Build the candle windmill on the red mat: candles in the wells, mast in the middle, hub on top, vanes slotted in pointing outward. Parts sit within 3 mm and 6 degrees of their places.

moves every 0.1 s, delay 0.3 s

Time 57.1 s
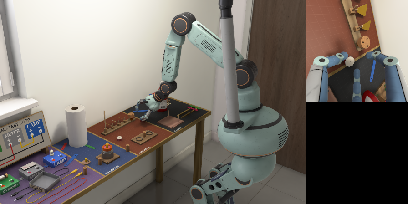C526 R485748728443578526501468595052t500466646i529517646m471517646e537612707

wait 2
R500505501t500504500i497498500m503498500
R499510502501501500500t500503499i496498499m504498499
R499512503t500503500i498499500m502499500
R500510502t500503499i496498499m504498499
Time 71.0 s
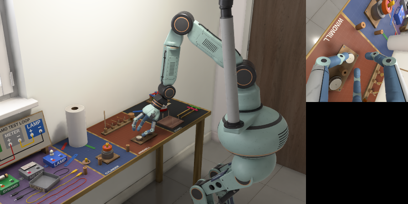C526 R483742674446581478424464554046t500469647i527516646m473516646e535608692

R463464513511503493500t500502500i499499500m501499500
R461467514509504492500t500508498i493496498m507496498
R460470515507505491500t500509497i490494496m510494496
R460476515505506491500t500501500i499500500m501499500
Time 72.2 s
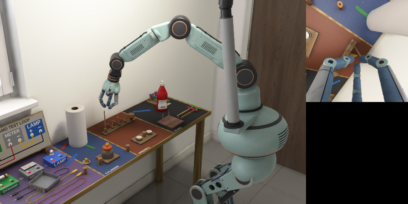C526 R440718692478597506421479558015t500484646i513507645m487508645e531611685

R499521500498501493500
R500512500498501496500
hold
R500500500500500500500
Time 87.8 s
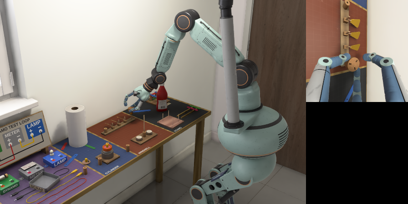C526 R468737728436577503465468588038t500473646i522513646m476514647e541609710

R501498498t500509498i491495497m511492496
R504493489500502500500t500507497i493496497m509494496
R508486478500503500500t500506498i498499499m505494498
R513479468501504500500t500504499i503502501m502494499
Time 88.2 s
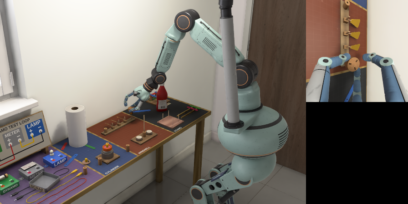C526 R468737728436577503465468588035t500473646i520511645m477514646e541609710

R516476463501506501500t500503500i504503502m500494500
R517474460501506501500t500502500i504503502m500495500
R516475460500506500500i503502501m500496499
R516475461500506500500t500502499i503501501m501497499
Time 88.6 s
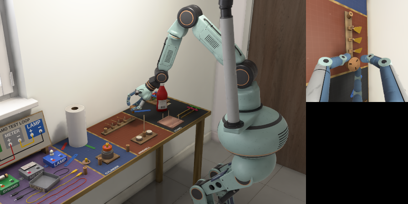C526 R472730718436577507470467589032t500474646i517510644m478515646e544603704

R515476463500505500500m501498499
R515476464500505500500
R515478465500505501500i501501500
R514479465501505501500i501501500
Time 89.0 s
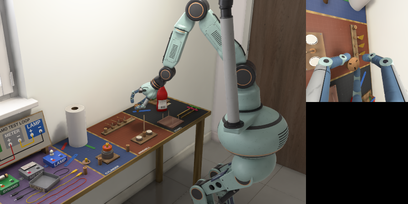C526 R479719701437576514478466591036t500473647i520512646m476514647e551592692

R513484468501505500500t500501500
R509499479500504500500
R504512489500503500500
R501513496
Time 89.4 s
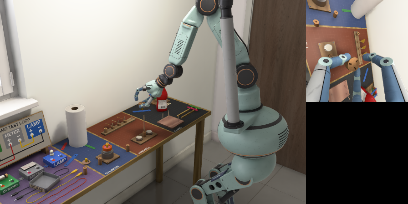C526 R485710688437575519485464592037t500473647i521512646m476514647e560583683

Ri501500500
hold
hold
hold
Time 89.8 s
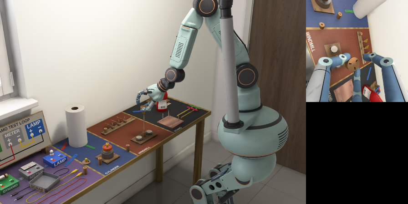C526 R487712682438575522489464592038t500473647i522513646m476514647e558584679

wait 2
R500503500499501500500
R500506500498501501500
R500507500
R501506501
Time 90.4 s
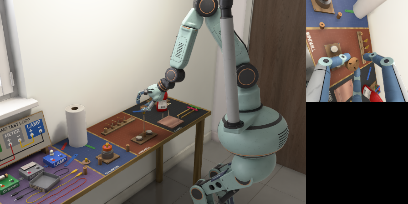C526 R487712682438575522489464593038t500472647i523513646m476514647e558584679

R500507500
R500509500
R500511500
R500511500
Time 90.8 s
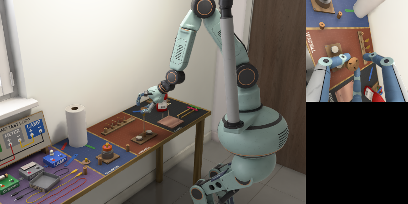C526 R487715682437575521490465593038t500472647i523513646m476514647e556586679

hold
R500502500
hold
hold
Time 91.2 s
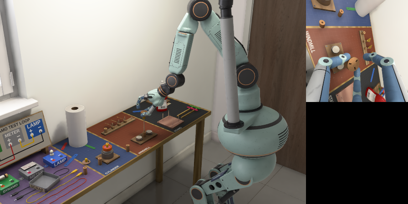C526 R487720682437575521490465593038t500473647i523513646m476514647e552589679

hold
Rt500501500m500499500
Rt500501500m501500500
Rt500498500i502501500m498501500
Rt500495500i504502500m496502500
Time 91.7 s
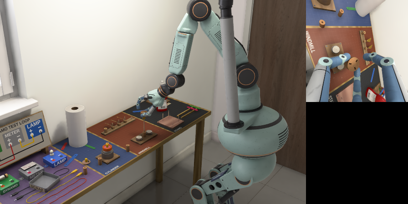C526 R487720682437575521490465593038t500473647i523513646m476514647e551589679

Rt500491500i507504501m493503500
Rt500494500
Rm497502500
Ri502502500
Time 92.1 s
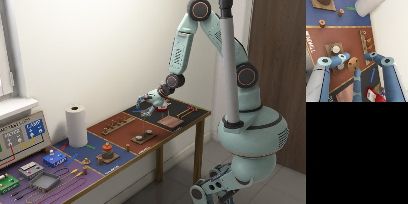C526 R487720682437575521490465593044t500469647i525514646m474516647e551589679

R501495500498500500500
R504486499495500499500
R505479501492501499500
R502475505491502500500
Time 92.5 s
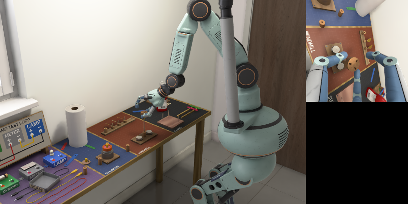C526 R487720682437575521490465593053t500465647i529517647m470518647e551589679

R493478513490504499500t500513500i490494500m510493500
R482485525489506496500
R475497534488508493500t500514500i489494500m511493500
R472511538488508489500t500507499i490494499m510494499
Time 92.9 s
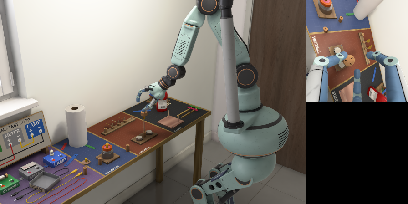C526 R488710683438577513492477597054t500465647i530518647m470518647e561583682

R471522537489507486500t500507500i495497500m505497500
R473528535491506485500i496497500m505498500
R475531533493505484500t500503499i498498499m503499499
R476532532494505484500t500507497i492495496m509495496
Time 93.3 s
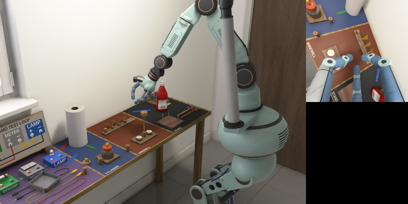C526 R478712697450586505501495600024t500480647i517510647m483510647e560584688

R477532531496505484500t500500499i499499500m501499500
R478531529498505484500t500499501
R480529524500504486500m497502502
R485526517501503488500i501501501
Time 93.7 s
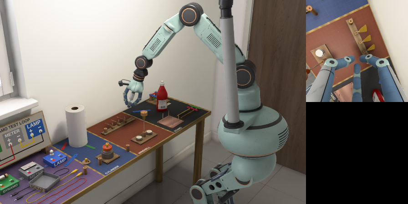C526 R468725712472596498509504599011t500487645i512507645m489507645e545599697

R491524510502502490500
R495523504502502491500
R498517501501501493500
R499507500
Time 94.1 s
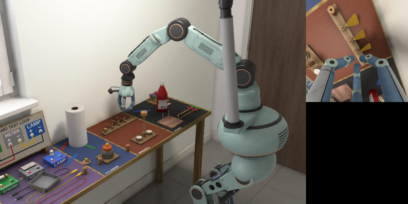C526 R461738721493600499516502599015t500484647i514508647m487508647e531618702

R500501500
hold
hold
hold
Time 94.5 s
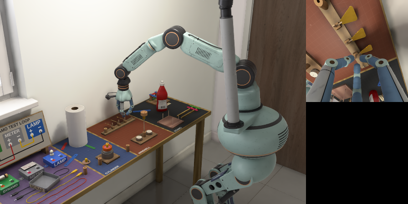C526 R460744722501600500517500599016t500484647i514508647m487508647e526628702

R500505500t500503499i497498499m503498499
R500511500t500506497i493496496m507496496
R500513500t500502499i498499499m502499499
R500512500t500499501i501501501m499501501
R500507500
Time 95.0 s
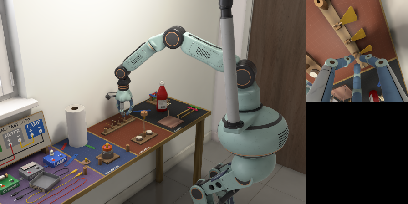C526 R460745722501600500517500599015t500485647i514508647m487508647e526628702

hold
hold
Rt500505500i496498500m504498500
hold
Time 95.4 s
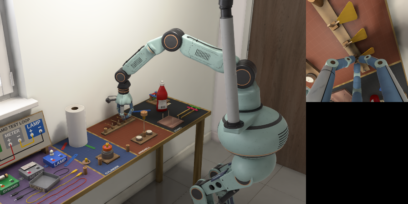C526 R460749722501600500517500599011t500486646i512507646m489507646e525631702

Rt500506500i496497500m504497500
Rt500506500i496497500m504497500
Rt500506500i496497500m504497500
Rt500500499i495497500m500500499
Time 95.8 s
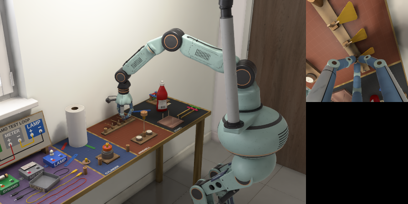C526 R460749722501600500517500599007t500489647i510506647m490506647e525631702

R500501500t500504497i496498497m505497497
Rt500507496i493496495m508495495
R500497500t500507497i496498496m507495496
R500490500t500505498i498499498m505496497
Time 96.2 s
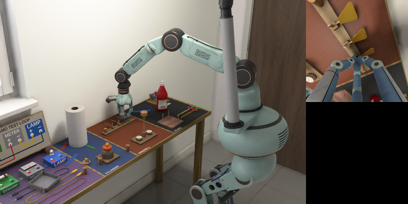C526 R460749722501600500517500599001t500492648i507504647m492505648e525631702

R500485500
R500484500
R500488500
R500494500
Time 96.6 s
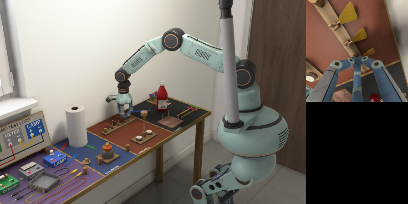C526 R460747722501600500517500599000t500493647i506503646m493505647e525630702

hold
hold
hold
hold
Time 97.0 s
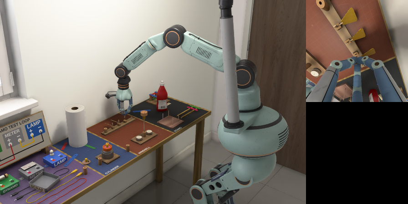C526 R460742722501600500517500599000t500493647i506504646m493505647e527627702

R504495495501491500500
R508490489501482499500i498499499m505494496
R511486484501476499500
R512485482501473499500
R512484483501472499500
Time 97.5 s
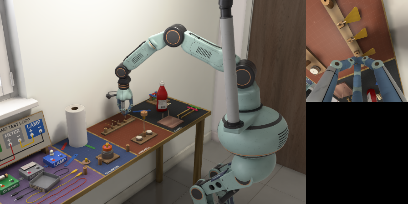C526 R461741720501600501508499600000t500493647i506504646m493505647e527625701

R512484483501472499500t500505497
R512484482501472498500t500506497i497499499m506494496
R512484483501472498500
R512485483501472499500i496498499m507493496
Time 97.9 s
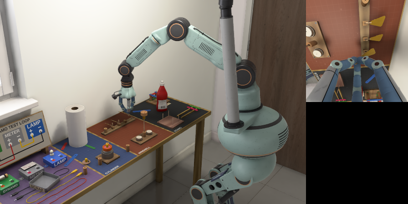C526 R467734713501600503468498595000t500493647i506504646m493505646e530616697

R512485483501472499500t500506497i496498498
R512484482501472498500
R512484482501472498500m507493495
R512484483501472498500
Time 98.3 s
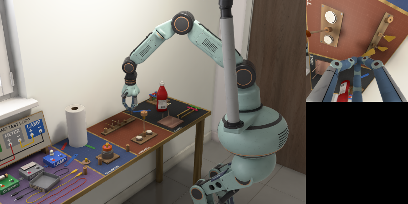C526 R472728705501600505431497573000t500493647i506504646m493505647e535608693

R512485483500473499500
R512485483500472499500
R512484483501472499500
R512484483501472498500
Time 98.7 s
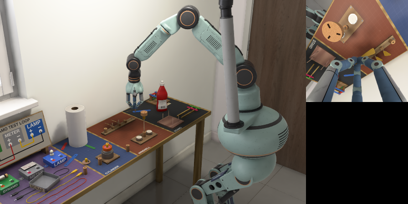C526 R477721698501600507408498538000t500493647i506504646m493505647e541600689

R512484482501472498500
R512485483501472499500
R512485483501472499500
R512485483501473498500
